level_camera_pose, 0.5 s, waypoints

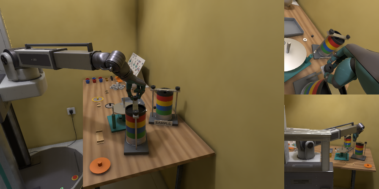R -34 358 779, -1 100 0, 78 1 63, 22, tips 16 29 122, 24 67 123, 5 64 122, -8 30 72, -17 31 62. Base. Camera 1376, 0 40 91, 100 0 0
R492590445499600500578501563022t500500500i500500500m500500500r500500500l500500500 B500500500

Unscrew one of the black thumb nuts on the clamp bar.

R491589445499600500599501485029t499497500i500504500m500504500r500500501l500500501
